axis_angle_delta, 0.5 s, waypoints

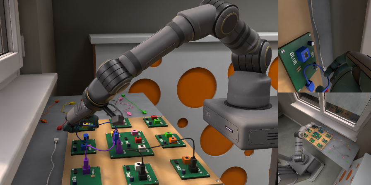R 591 107 854, -17 -65 -74, 98 -7 -16, 12, tips 14 22 91, 14 57 92, 5 37 62. Base. Camera 582 909 1133, -17 -96 -22, -98 18 -1

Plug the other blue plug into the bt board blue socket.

position: -0.3 -1.0 -1.0; rotation: -0.53 -0.38 -0.76 10.9; thumb: 0.0 0.0 0.0; index: -0.1 0.0 0.0; middle: 0.0 0.0 0.0
